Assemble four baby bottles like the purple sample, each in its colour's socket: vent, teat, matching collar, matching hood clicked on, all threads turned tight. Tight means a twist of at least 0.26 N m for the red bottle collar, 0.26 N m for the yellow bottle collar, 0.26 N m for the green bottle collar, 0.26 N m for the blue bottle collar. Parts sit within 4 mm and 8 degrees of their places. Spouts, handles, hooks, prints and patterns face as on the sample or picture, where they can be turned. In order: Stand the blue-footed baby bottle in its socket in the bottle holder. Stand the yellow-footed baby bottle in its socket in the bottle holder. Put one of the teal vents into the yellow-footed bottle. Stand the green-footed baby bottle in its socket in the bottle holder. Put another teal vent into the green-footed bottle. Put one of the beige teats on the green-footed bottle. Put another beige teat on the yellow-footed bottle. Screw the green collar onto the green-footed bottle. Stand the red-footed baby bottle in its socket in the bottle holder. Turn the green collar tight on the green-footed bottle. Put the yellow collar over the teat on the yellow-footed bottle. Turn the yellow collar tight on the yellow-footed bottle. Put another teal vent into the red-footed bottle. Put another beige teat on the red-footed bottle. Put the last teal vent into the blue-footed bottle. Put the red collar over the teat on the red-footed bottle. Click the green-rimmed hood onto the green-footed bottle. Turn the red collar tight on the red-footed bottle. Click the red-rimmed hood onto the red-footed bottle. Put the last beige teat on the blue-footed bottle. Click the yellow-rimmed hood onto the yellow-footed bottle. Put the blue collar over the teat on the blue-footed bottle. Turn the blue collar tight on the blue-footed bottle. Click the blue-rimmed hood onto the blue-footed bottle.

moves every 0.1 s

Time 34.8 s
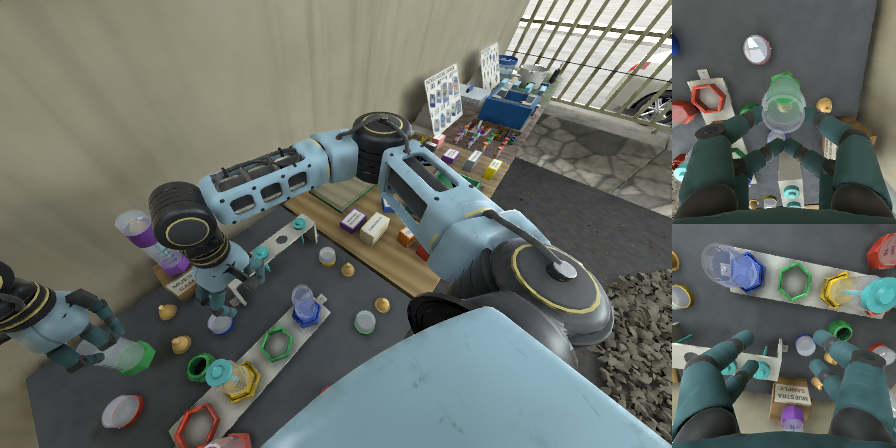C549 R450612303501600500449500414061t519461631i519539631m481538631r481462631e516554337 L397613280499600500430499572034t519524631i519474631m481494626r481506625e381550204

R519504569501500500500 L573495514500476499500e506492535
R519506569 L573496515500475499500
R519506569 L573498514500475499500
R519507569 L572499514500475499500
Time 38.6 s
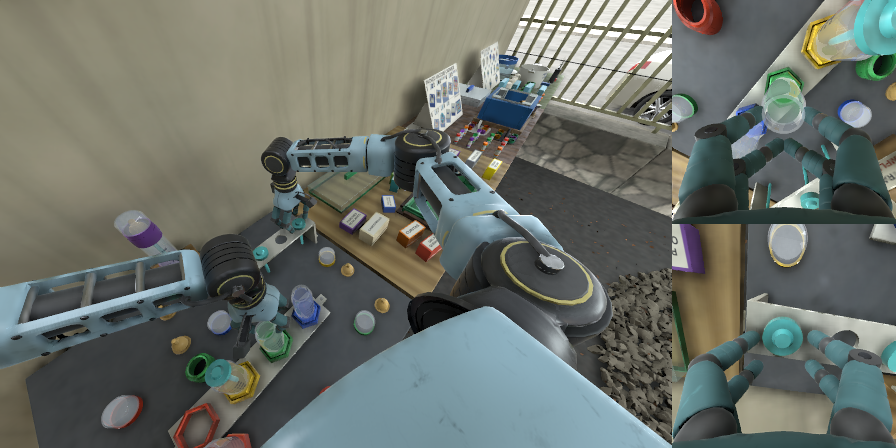C549 R465631365500600500449500414049t519467631i519532631m481532631r481468631e536562341 L461626291499600500400499497034t519524631i519474631m481494626r481506625e402551247

Rt500505500i500495500m500494500r500506500 L500502498t500486496i500523492m500505497r500494497
Rt500512500i500489500m500488500r500512500 L500503498t500495499i500508498m500502499r500498499
Ri500488500 Lt500501500i500499500m500499500r500501500
Rt500512500i500488500m500489500r500512500 L500502499t500503500i500497500m500497500r500503500
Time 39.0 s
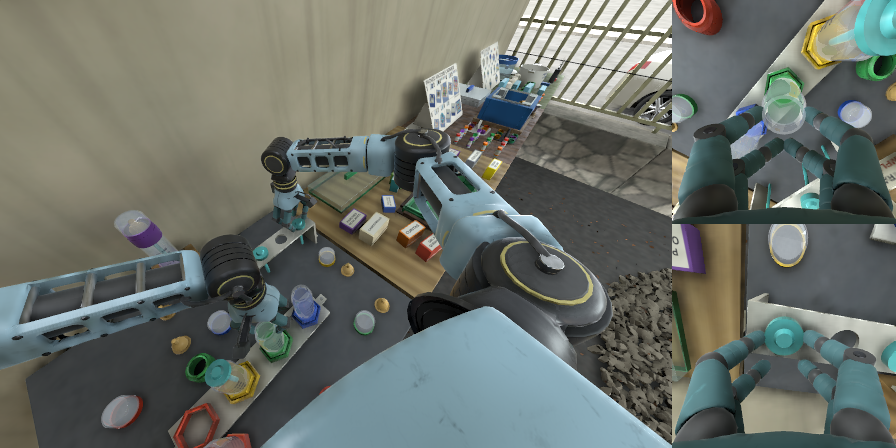C549 R465631366500600500449500414037t519474631i519527631m481522631r481478631e536562341 L461626291499600500400499497037t519526631i519473631m481493626r481507626e401552247

R500498499t500503499i500496499m500498499r500503499 L500499499t500505500i500495500m500495500r500505500
R500493499t500508497i500486496m500490496r500510496 L499493499t500516500i500484499m500476504r500524504
R500482499t500515494i500476491m500482492r500517492 L499479499t500515500i500488500m500474505r500526505
R500468499t500517494i500473490m500480492r500519491 L498469498500501500500t500508500i500493500m500477504r500523504
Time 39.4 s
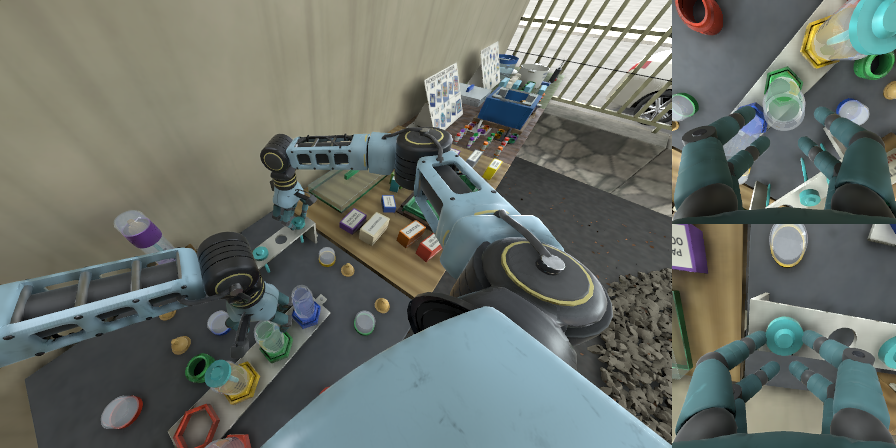C549 R465629365500600500450500414034t519476630i519526631m481513628r481487628e537562340 L461624291499600500400499497061t519539631i519462631m481476629r481524629e401551247

R500452498t500518494i500472489m500485493r500515493e501479502 L491470498500506500500t500499500i500499500m500486502r500513502
R500440497m500492497r500508497 L481479499500513500500r500507501
R499433492t500517495 L472490500500523500500
R498433485 L467498500500533500500m500498500
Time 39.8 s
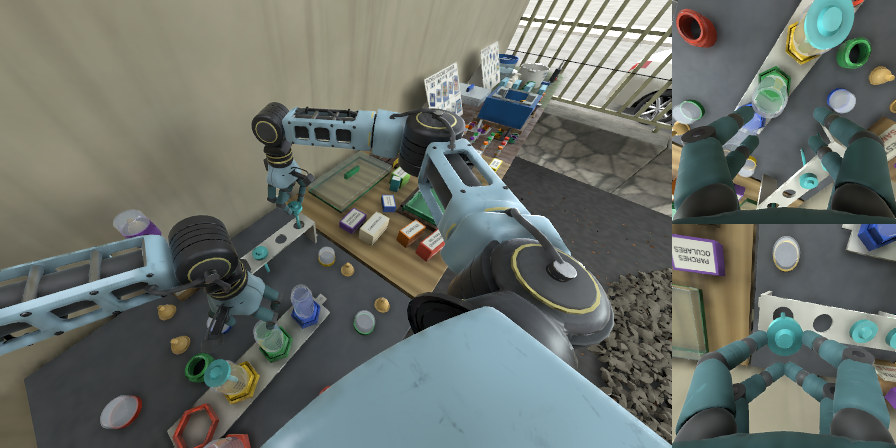C549 R465610365500600500449500414032t519477630i519525631m481506625r481494625e538554341 L455616291499600501401499513061t519538631i519461631m481463631r481537631e398547243

R496441469 L465503499500541500500r500502500
R495451454 L465505498500546500500r500501500
R494462441 L465506497500549500500
R494469434e497485498 L465507497500550501500e486502481
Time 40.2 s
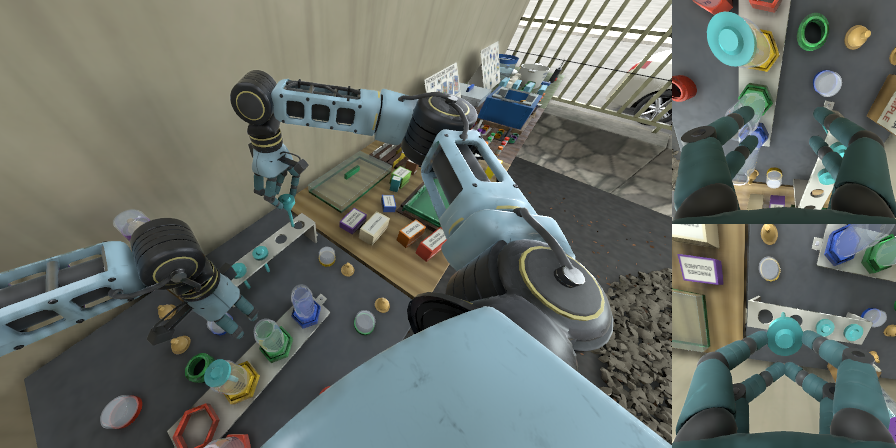C549 R463594351500600501449501414032t519477630i519525631m481506626r481494625e539548341 L444618291500600501419500559061t519538631i519461631m481462631r481538631e393549236

R494476430 L464507496500551501500
R493480429 L464507496500551501500
R493484427 L465508496500551501500
R493486427 L465508496500551501500
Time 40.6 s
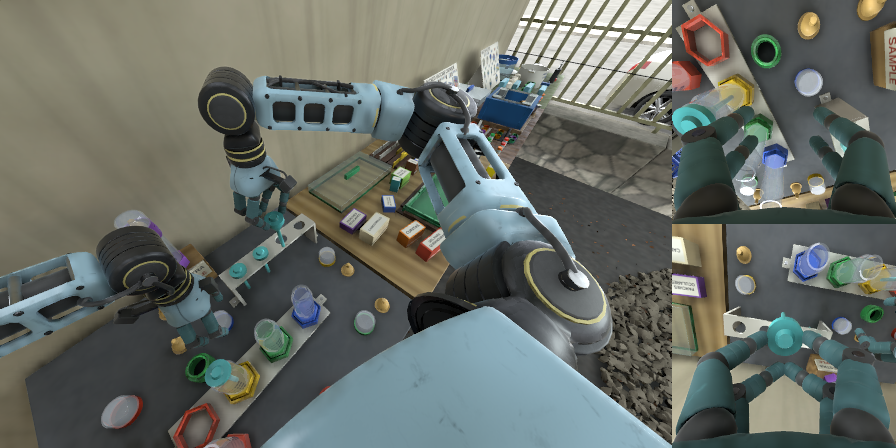C549 R461589332500600501449501414032t519477630i519525631m481506626r481494625e537545340 L434620290500600500456500590061t519538631i519461631m481462631r481538631e389550230

R493489426 L465508496500551501500
R493492426e471489494 L465508496500551500500
R493496425e467488492 L466509497500551500500
R493501426 L466509497500551500500
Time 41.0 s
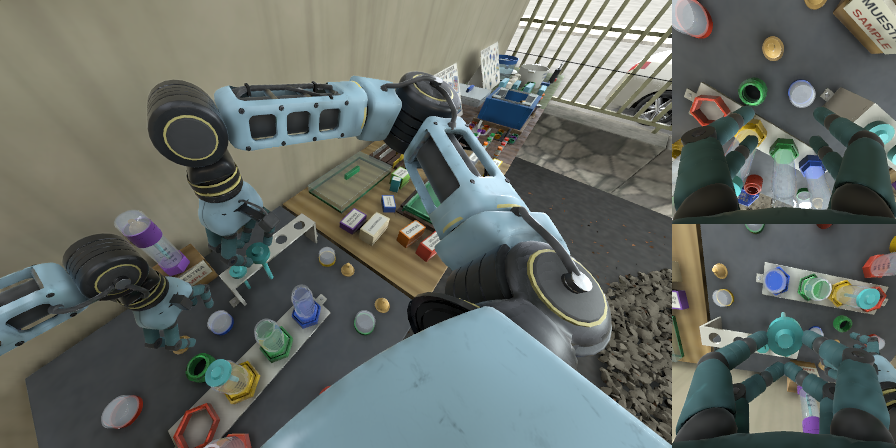C549 R459586307500600501449501414032t519477630i519525631m481506626r481494625e529541339 L422624289500600500517500599061t519538631i519461631m481462631r481538631e386552224

R494508433 L466510498500551501500
R495514442 L466510499500551501500
R497517459 L466510500500551501500
R499517475 L466510501500551501500
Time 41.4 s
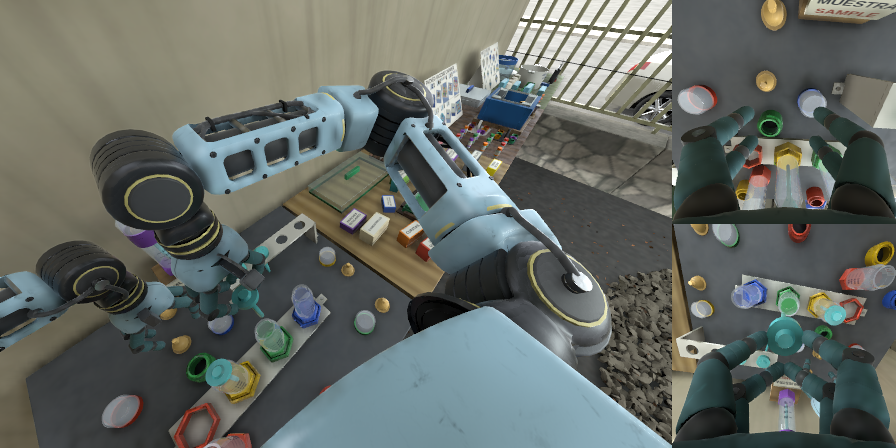C549 R457589291500600501449501414032t519477630i519525631m481506626r481494625e518540336 L412627289500600500561500579061t519538631i519461631m481462631r481538631e384554220

R500512488 L466510503500551500500e498504494
L467510505500551500500e499503497
R501502498 L468510506500551500500e500504501
L468510508500551501500e501504503
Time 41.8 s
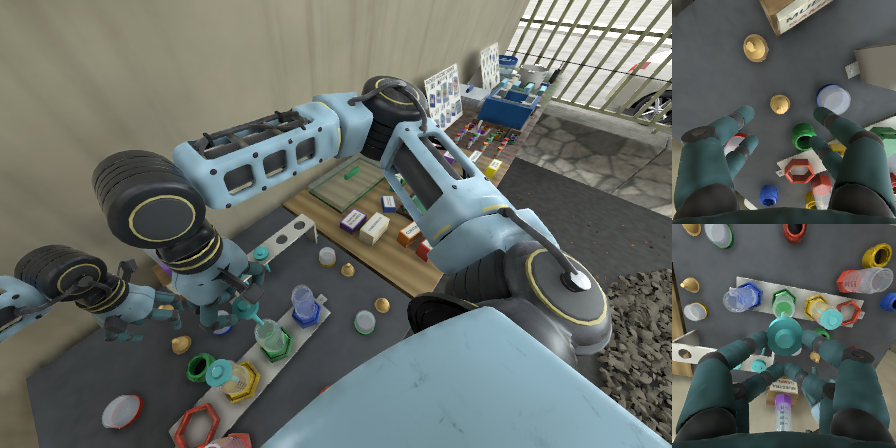C549 R457593288500600500449500414032t519477630i519525631m481506626r481494625e517541335 L400631291500600500596500528061t519538631i519461631m481462631r481538631e384555218

L469511510501551501500
L469511512501551500500
L471511514501551500500
L472511516500551501500
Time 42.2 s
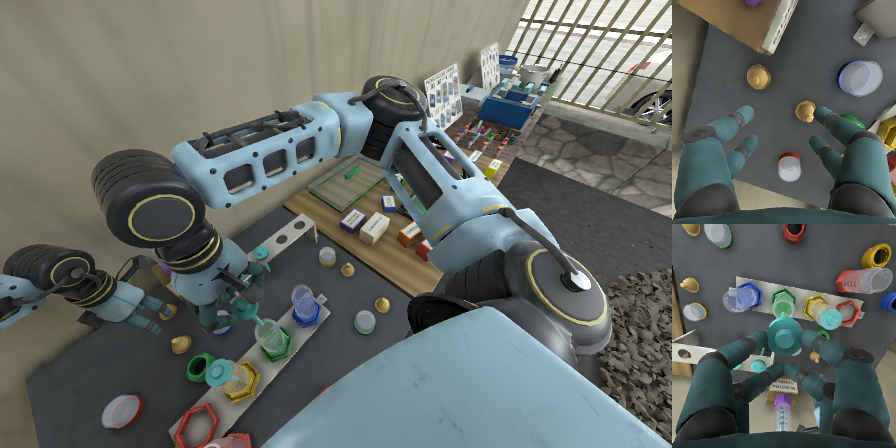C549 R457592288500600500449500414032t519477630i519525631m481506626r481494625e517541335 L390634295501600500596499473061t519538631i519461631m481462631r481538631e385557221

L473512518500551501500
L475512520500550501500
L478512519501545500500
L482511517501538500500
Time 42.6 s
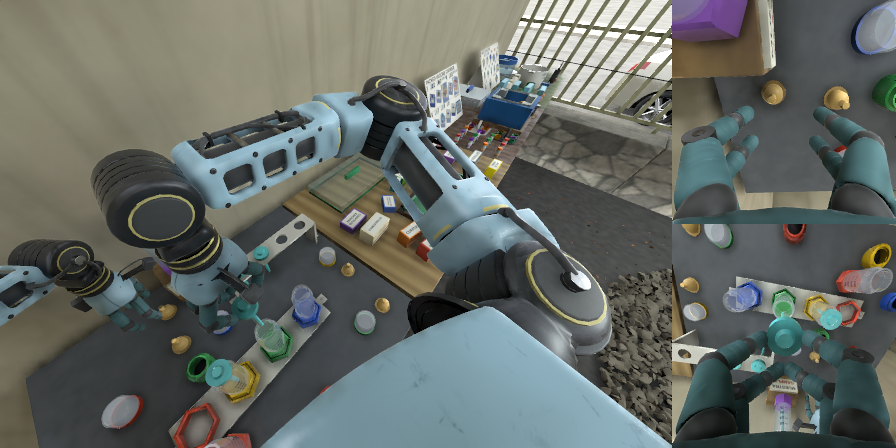C549 R457592288500600500449500414032t519477630i519525631m481506626r481494625e517541335 L382638301501600500569499428061t519538631i519461631m481462631r481538631e387561227

L488510513501527501500
L493508508501518501500
L497505504500510501500
hold
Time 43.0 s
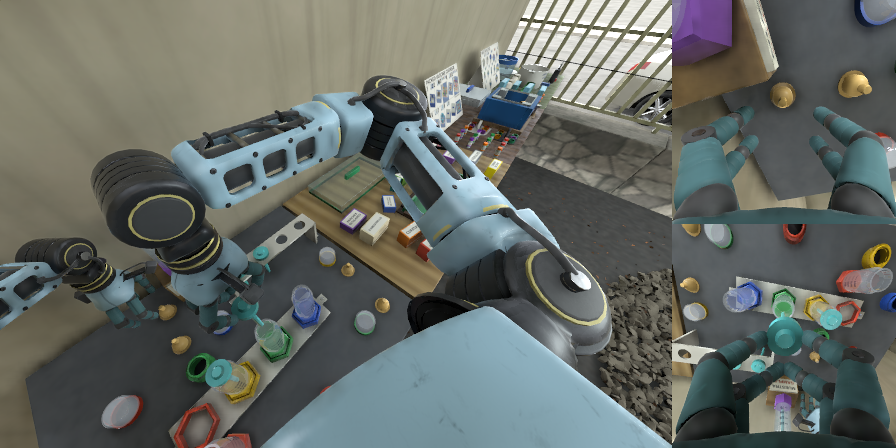C549 R457592288500600500449500414032t519477630i519525631m481506626r481494625e517541335 L379641304500600500553500415061t519538631i519461631m481462631r481538631e390563231

hold
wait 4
R502500500
hold
hold
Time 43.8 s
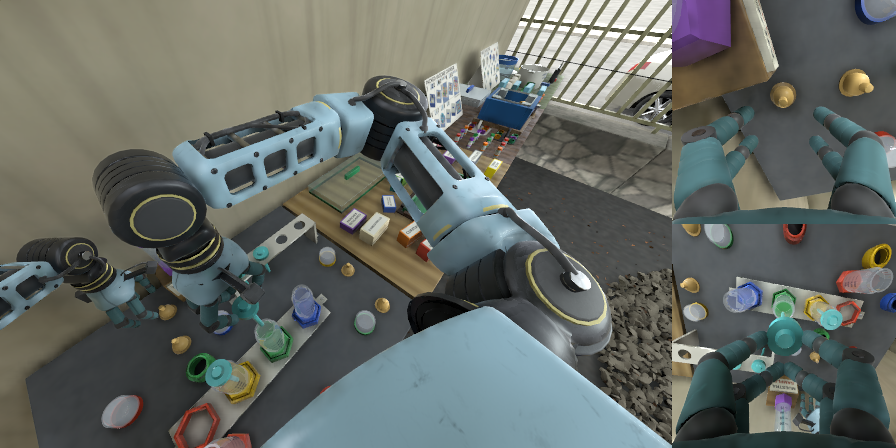C549 R457592288500600500449500414032t519477630i519525631m481506626r481494625e517541335 L379641304500600500553500415061t519538631i519461631m481462631r481538631e390564231

R502500500
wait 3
R502513500500500499500 L501509499t500488500i500512500m500512500r500488500
R502528500 L500518500
R502544500499500498500 L500525500t500488500i500512500m500512500r500488500
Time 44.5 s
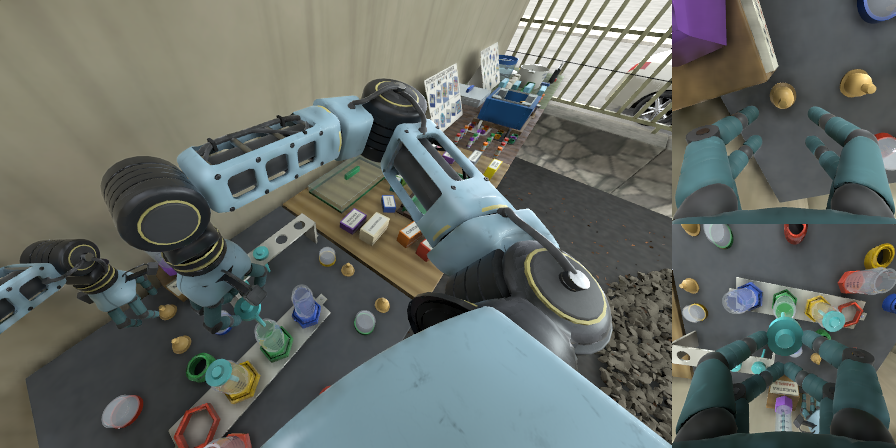C549 R458596288501600500449501414032t519477630i519525631m481506626r481494625e517543336 L379643304500600500553500415045t519530631i519468631m481469631r481531631e390565232

R502553500e498523503 L500524500t500489500i500512500m500512500r500488500
R502556499e497524502 L501519499t500497499i500504499m500505499r500496499
R502553499e497522501 L501513499501500500500t500492497i500513496m500513496r500487496
R502542499 Lt500498499i500503499m500503499r500497499
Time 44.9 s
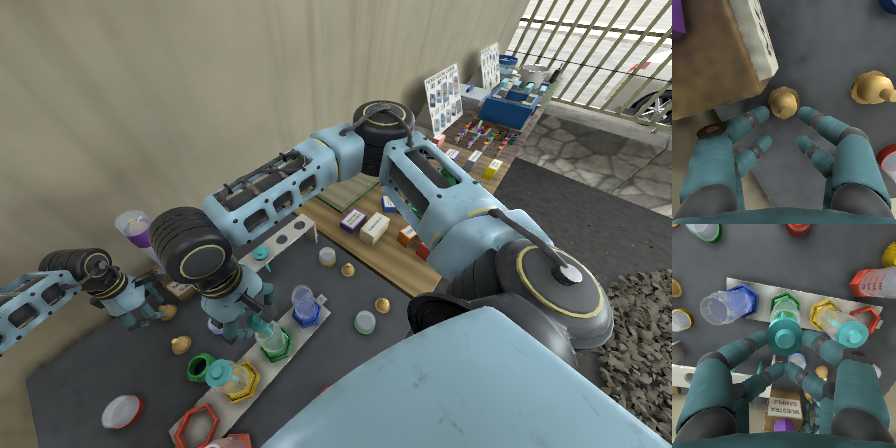C549 R458613288502600499449501414032t519477630i519525631m481506626r481494625e516551336 L379650304500600500553500415027t519521630i519478630m481480630r481521630e392568233

R502530499 L501503499t500492499i500512497m500511497r500489497
R501519499t500516496i500472489 Lt500500502i500500502m500498502r500501502
R501512499 Lt500498500i500505499m500505499r500495499
Lt500502501i500497502m500497502r500503502
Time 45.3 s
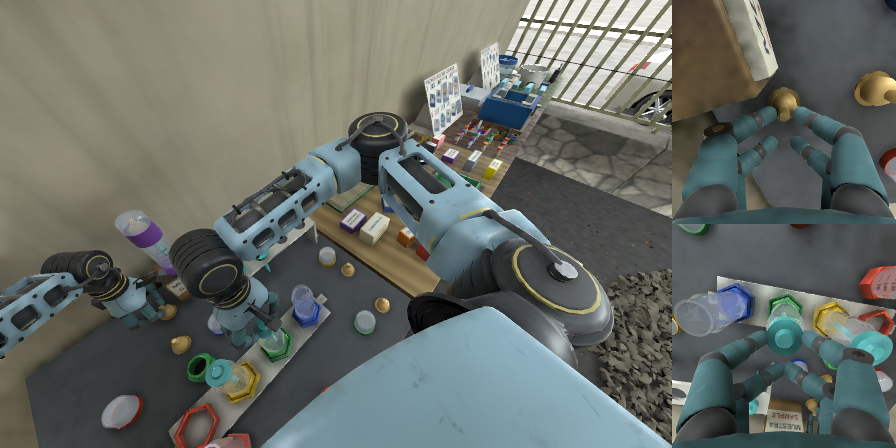C549 R458621288502600499449500414032t519477631i519525631m481506626r481494625e515554336 L378651304500600500553500415016t519517630i519485630m481485630r481515630e392569233

L501499499i500497501m500497501r500503501
Lt500502501
Lr500503501
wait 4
L500499499
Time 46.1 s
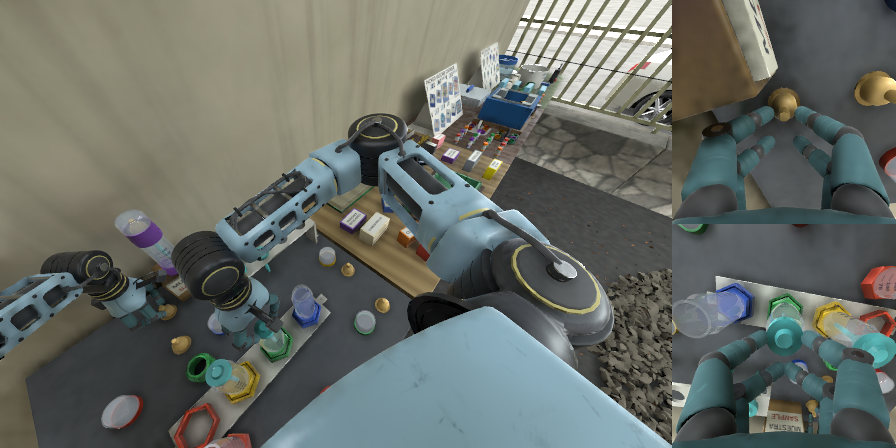C549 R458622288502600499449500414032t519477631i519525631m481506626r481494625e515555336 L378651304500600500553500415020t519518631i519482631m481482631r481518631e392569233

hold
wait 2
R501501500t500512496i500478492m500494497r500506497 Lt500495500i500504500m500504500r500495500
R501502500t500504499i500492498m500498499r500502499
Rt500499500i500501500m500501500r500499500 Lt500495500r500495500
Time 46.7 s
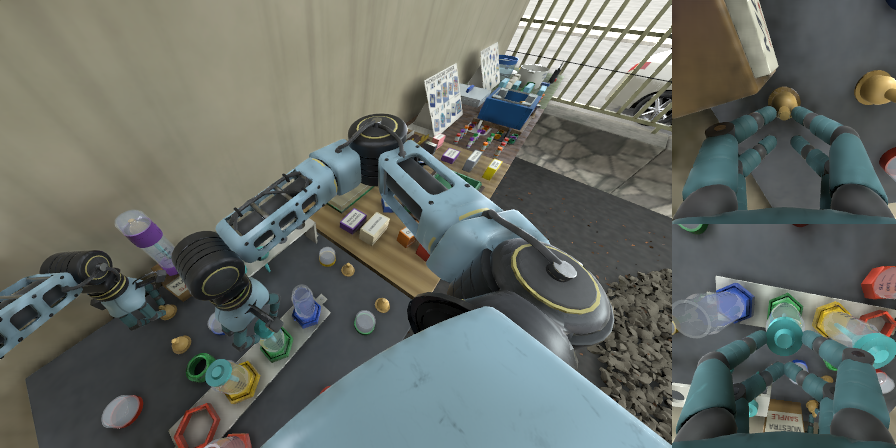C549 R458622288502600499449500414033t519476631i519526631m481507626r481494626e515555336 L378651304500600500553500415013t519514631i519485631m481485631r481515631e392569233

R501500499t500497500i500503500m500503500r500497500 L501499499t500495500i500504500m500504500r500495500
R501498499t500496500i500505500m500505500r500495500 L501496499t500495500i500504500m500504500r500495500
R501493499t500484500i500517500m500524504r500476504 L501492498500499500500t500497500i500504500m500504500r500495500
R501480499t500484500i500517500m500526505r500474505 L503483494500494500500t500501500i500499500m500504501r500495500
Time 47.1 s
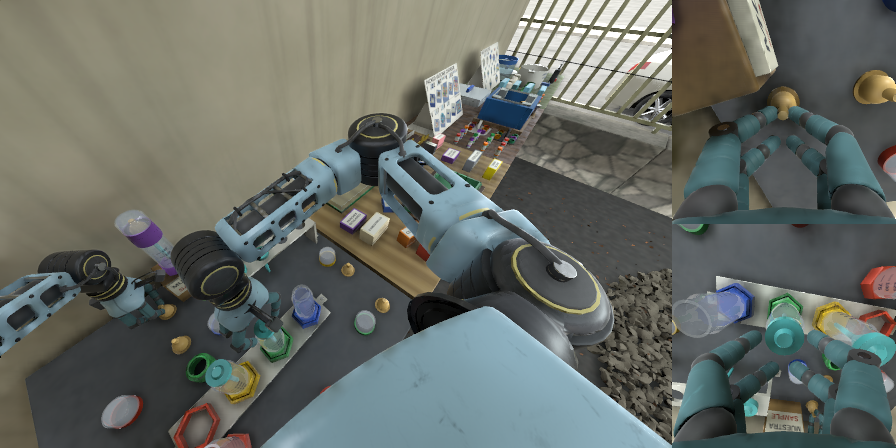C549 R458621288502600499449500414054t519465631i519536631m481519628r481481628e515555336 L378650304500600500553500415009t519511632i519486631m481489631r481509631e392568232

R503469502t500492500i500509500m500523504r500477504 L506474488500488500500m500504501r500495500
R514468515i500499500m500513502r500486502 L515466478500481500500m500504501r500495500
R527476530m500507501 L525461469500478500500t500498500i500501500m500504500r500498500e481473466
R539489544500500501500m500504500 L537460466500476500500t500492497i500511496m500510495r500491495
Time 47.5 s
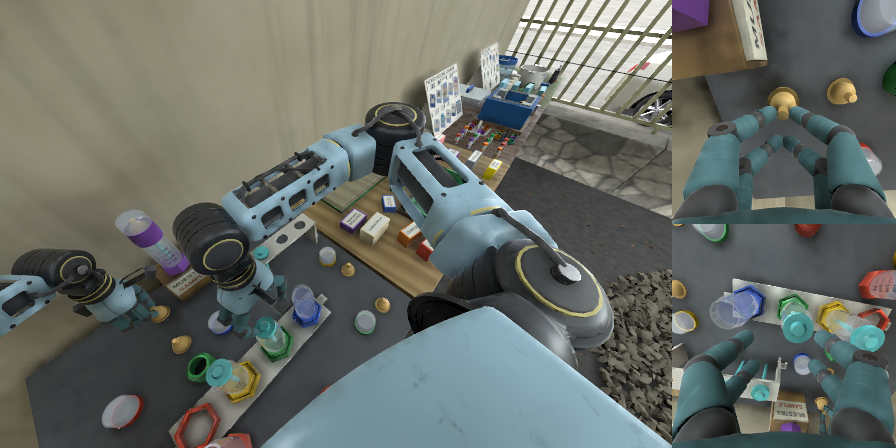C549 R463612294502600499449500414062t519461631i519539631m481536631r481463631e521551338 L383640297500600501568501427010t519512632i519485631m481492632r481506632e387562225

R546499552r500498500e570499511 L546461467499475500500t500485493i500521491m500519489r500482489
R549507555 L553463471499475499500t500482491i500527486m500524484r500476484
R549512556 L556465475499475499500r500477486
R548517555 L559467479499475499500m500523486
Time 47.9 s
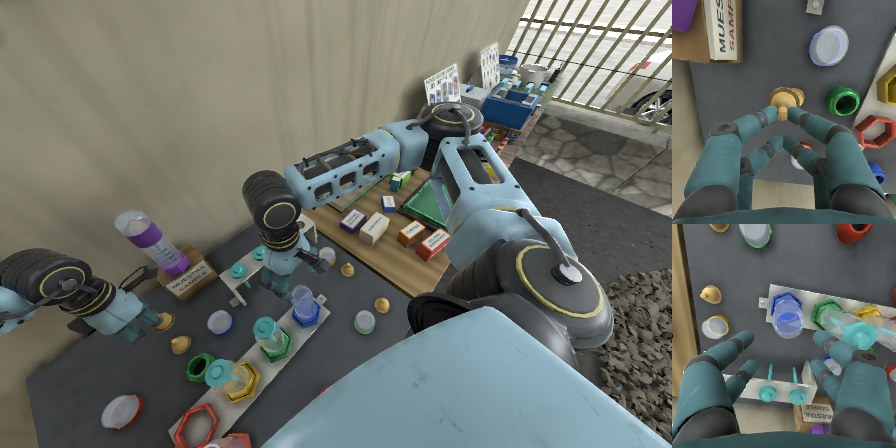C549 R477614311500600499450499414061t519461631i519538631m481538631r481462631e544552341 L399628288499600501585501448006t519509630i519487631m481494630r481504630e383555216

R548521554501500499500 L560468482499475499500t500484492
R548525553 L562470486499475499500
R547528552 L563471488499475499500
R545534550 L565472490499474499500
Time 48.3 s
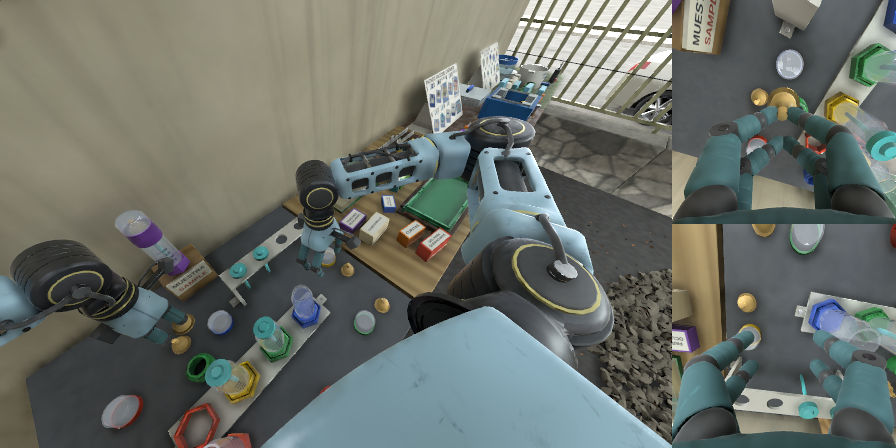C549 R491622328500600499450499414061t519461631i519538631m481538631r481462631e564556337 L418619284500600501596501473006t519509630i519487631m481494630r481504630e383551216

R541539546501500500500 L565473492500474500500e510484525
R535544538 L566474493500475500500e514482531
R527545529502500500500 L566476494500475500500
R517539518 L566477495499475499500
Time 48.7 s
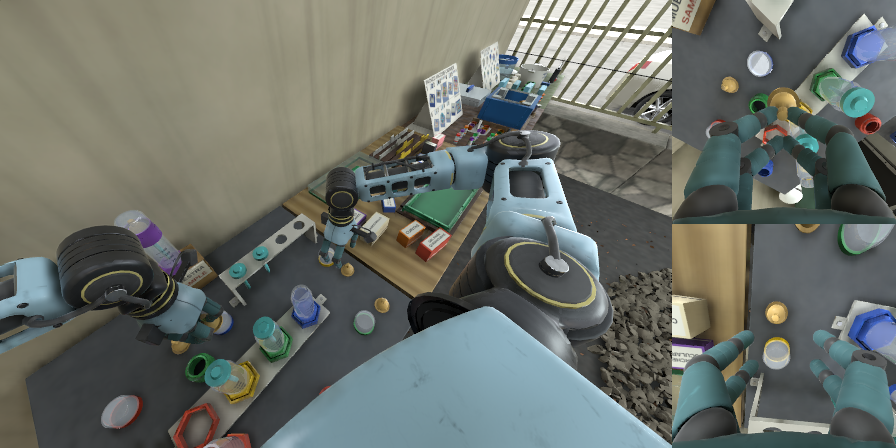C549 R501635340500600499450499414061t519461631i519538631m481538631r481462631e574559332 L438610282499600501600501501006t519509630i519487631m481494630r481504630e387545225

R509529509 L565479495500475499500
R504517503 L562482496500475499500
L555487495500476499500
L542493496500480499500
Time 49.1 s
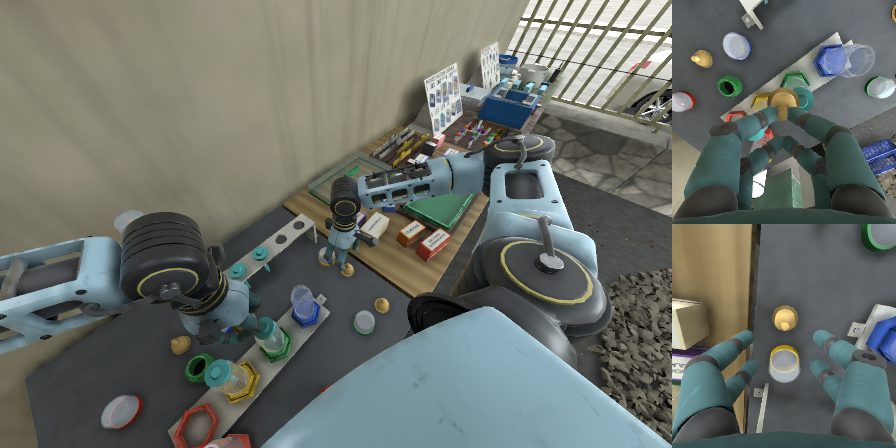C549 R503641341500600500450500414061t519461631i519538631m481538631r481462631e574561332 L457605281499600500596501527006t519509630i519487631m481494630r481504630e394541237

L529498496500485499500
L516500497
L507501498
hold
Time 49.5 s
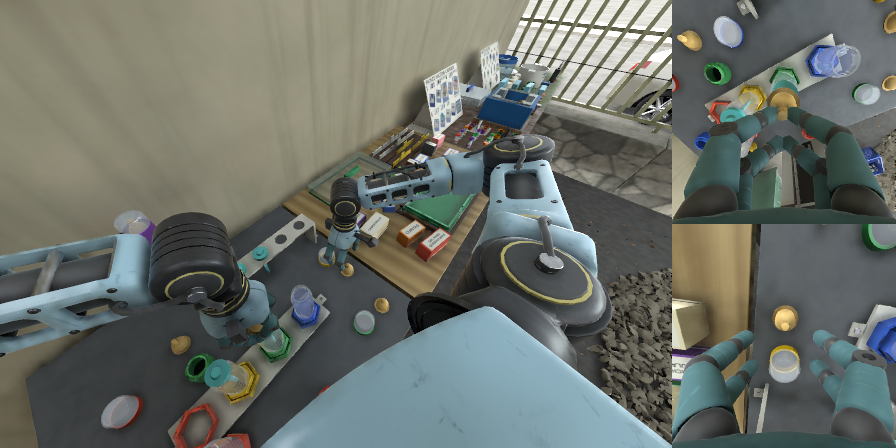C549 R502641341500600500450500414061t519461631i519538631m481538631r481462631e574561332 L463605281499600500593500537006t519509630i519487631m481494630r481504630e398540241

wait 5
R499499498 L499500498
hold
Lt500485493
hold
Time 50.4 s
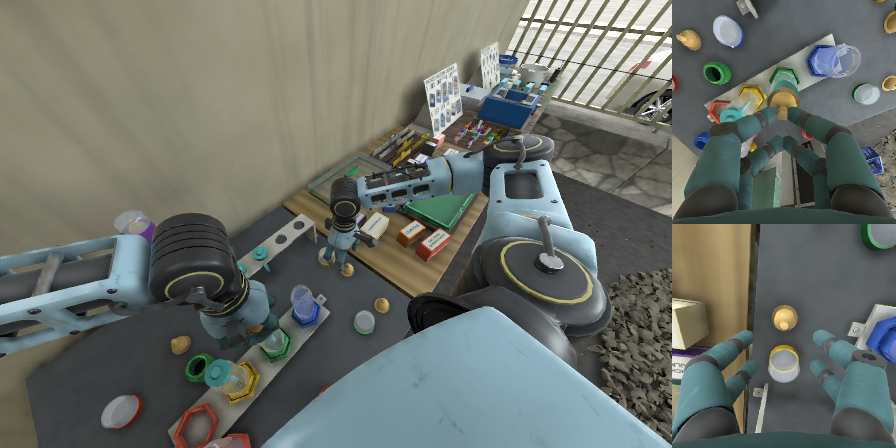C549 R502641341500600500450500414061t519461631i519538631m481538631r481462631e574561332 L463605281500600500593500537006t519509630i519487631m481494630r481504630e398540241

hold
R500509498t500512500i500488500m500488500r500512500e497500502 L499509499501499500500
R500518498e495502503 L499518500502499499500
R500524498t500512500i500488500m500488500r500512500e493503504 L499522500
R500524499t500512500i500488500m500488500r500512500 L500519499
